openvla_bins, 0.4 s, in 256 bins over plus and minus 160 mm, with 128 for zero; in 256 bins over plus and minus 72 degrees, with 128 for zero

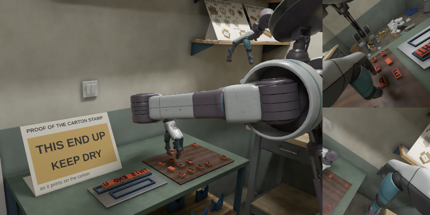R 438 -264 1545, -4 96 26, -66 -23 71, 119, tips 21 -14 152, 30 130 154, 6 130 155. L 63 244 1477, -4 96 27, -66 -23 72, 29, tips 21 -24 153, 22 -93 155, 9 -54 93. Base. Camera 1500, 4 -96 -26

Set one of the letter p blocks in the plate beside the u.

128 128 128 128 128 128 255 128 128 128 128 128 128 128 128 128 122 145 128 128 127 128 38 128 124 128 128 132 128 128 128 128 128 128 128
